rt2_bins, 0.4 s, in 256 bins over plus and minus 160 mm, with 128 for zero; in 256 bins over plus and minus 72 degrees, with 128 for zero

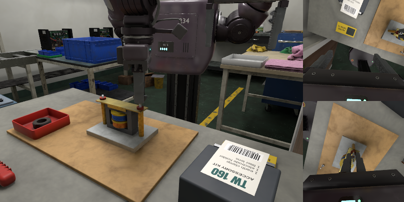R 511 12 128, 0 -1 -100, 96 27 0, 12. L 451 211 251, 0 0 -100, 0 -100 0, 110. Base. Camera 916 186 288, -88 -32 -36, -34 94 -1

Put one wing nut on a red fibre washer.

0 128 128 125 128 128 128 255 128 128 128 128 128 128 0 128 128 128
